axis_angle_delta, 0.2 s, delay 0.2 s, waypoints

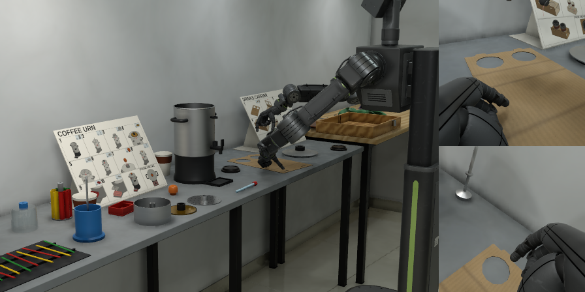R 629 -67 152, 1 25 -97, 99 11 3, 38, tips 13 4 105, 13 74 106, 5 36 62, -9 34 55, -18 33 50. L 522 26 25, -18 -65 -74, -96 29 -2, 61, tips 13 11 103, 13 -89 104, 5 -36 63, -8 -34 56, -18 -33 50. Base. Camera -777 2280 641, 56 -80 -20, -82 -58 0

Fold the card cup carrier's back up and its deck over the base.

right position: 0.0 0.1 0.0; gripper: 2.8; thumb: 0.0 0.3 0.1; index: -0.1 -0.2 0.0; middle: 0.0 0.0 -0.1; ring: 0.0 0.0 -0.1; little: 0.0 0.0 -0.1
left position: -0.4 -0.3 -1.9; rotation: 0.30 0.62 0.73 2.0; gripper: 6.1; thumb: 0.0 0.0 0.0; index: 0.0 0.0 0.0; middle: 0.0 0.0 0.0; ring: 0.0 0.0 0.0; little: 0.0 0.0 0.0
base: 0.0 0.0 0.0
